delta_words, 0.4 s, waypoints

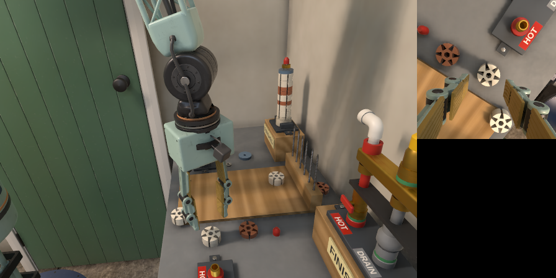R -40 451 485, 0 100 2, -88 1 -48, 64. Base. Camera 534, -4 46 89, 100 9 0

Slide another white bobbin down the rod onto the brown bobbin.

R down 2 near 10 tipnear 1 ccw 1 B500500500
